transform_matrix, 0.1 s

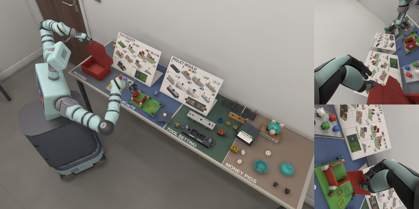R 556 -239 181, 32 -25 -91, 75 65 9, 0, tips 13 34 104, 17 46 105, 4 45 105. L 400 200 332, 41 -6 -91, -80 46 -39, 13, tips 13 -27 105, 18 -52 105, 3 -52 106. Base. Camera 186 -1238 1420, 29 53 -80, 89 -46 2
right matrix: -0.573 0.754 0.321 0.556 0.719 0.650 -0.246 -0.239 -0.395 0.089 -0.914 0.181; gripper: 0.000; thumb: 0.013 0.034 0.104; index: 0.017 0.046 0.105; middle: 0.004 0.045 0.105
left matrix: -0.441 -0.796 0.414 0.400 -0.885 0.462 -0.055 0.200 -0.147 -0.391 -0.909 0.332; gripper: 0.013; thumb: 0.013 -0.027 0.105; index: 0.018 -0.052 0.105; middle: 0.003 -0.052 0.106
base: 0.000 0.000 0.000

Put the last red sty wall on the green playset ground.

right matrix: -0.572 0.755 0.321 0.556 0.719 0.650 -0.247 -0.239 -0.395 0.089 -0.914 0.181; thumb: 0.014 0.051 0.097; index: 0.017 0.036 0.101; middle: 0.004 0.039 0.102
left matrix: -0.441 -0.796 0.414 0.400 -0.885 0.462 -0.054 0.200 -0.148 -0.391 -0.909 0.332; middle: 0.003 -0.053 0.106
